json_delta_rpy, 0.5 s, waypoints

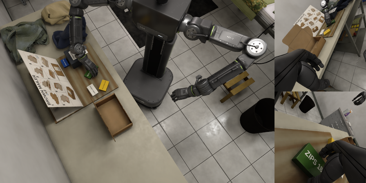R 394 -306 849, 24 0 -97, -1 100 0, 62, tips 13 3 104, 17 76 105, 4 78 105, -11 78 102, -23 79 90. L 350 299 1037, 0 0 -100, -47 88 0, 30, tips 13 -18 104, 18 -61 106, 3 -61 105, -10 -61 102, -23 -63 92. Base. Camera 840 242 2189, -32 -14 -94, -47 88 3

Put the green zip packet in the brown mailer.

{"right": {"position": {"x": 0.1, "y": -0.3, "z": -1.1}, "rotation": {"roll": -0.1, "pitch": -0.1, "yaw": 0.0}, "grip": 0.62, "thumb": {"thumb_x": 0.0, "thumb_y": 5.4, "thumb_z": -0.2}, "index": {"index_x": 0.0, "index_y": -8.0, "index_z": -0.2}, "middle": {"middle_x": 0.0, "middle_y": -6.5, "middle_z": 0.0}, "ring": {"ring_x": 0.0, "ring_y": -6.6, "ring_z": 0.0}, "little": {"little_x": 0.0, "little_y": -5.7, "little_z": 1.5}}, "left": {"position": {"x": 0.1, "y": 0.1, "z": -0.1}, "grip": 0.37, "thumb": {"thumb_x": 0.1, "thumb_y": 0.1, "thumb_z": 0.0}, "index": {"index_x": 0.0, "index_y": 0.7, "index_z": 0.0}, "middle": {"middle_x": 0.0, "middle_y": -0.1, "middle_z": 0.0}, "ring": {"ring_x": 0.0, "ring_y": 0.1, "ring_z": 0.0}, "little": {"little_x": 0.3, "little_y": -0.3, "little_z": 0.0}}, "base": {"forward": 0.1, "left": -0.1, "turn_left": 0.0}}
